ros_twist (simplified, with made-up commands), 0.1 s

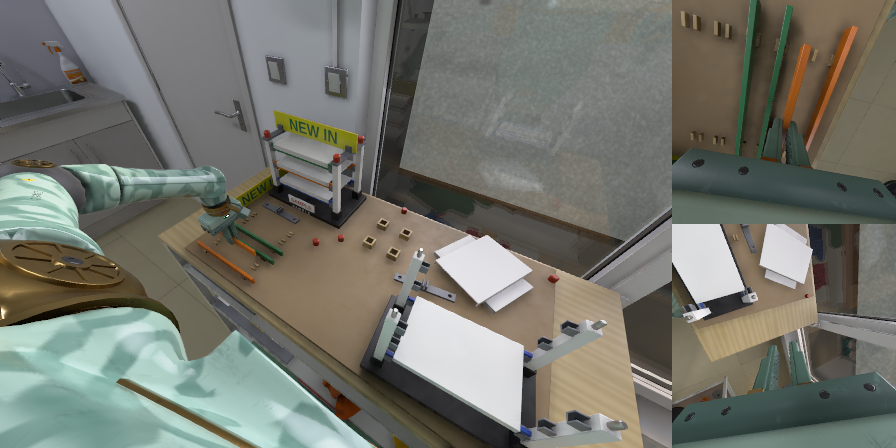R 445 -271 433, 42 0 -91, 91 2 42, 16. L 337 595 72, 0 0 -100, -100 -2 0, 7. Base. Head 34 45. Camera 100 46 641, 58 40 -71, 57 -82 0

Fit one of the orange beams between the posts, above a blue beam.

right_twist: {linear: {x: 0.000, y: 0.000, z: 0.000}, angular: {x: 0.00, y: 0.00, z: 0.00}}
right_gripper: {position: 0.016}
left_twist: {linear: {x: -0.033, y: -0.168, z: 0.164}, angular: {x: 0.00, y: 0.00, z: 0.00}}
left_gripper: {position: 0.000}
cmd_vel: {linear: {x: 0.000, y: 0.000}, angular: {z: 0.00}}
head: {pan: 0.00, tilt: 0.00}
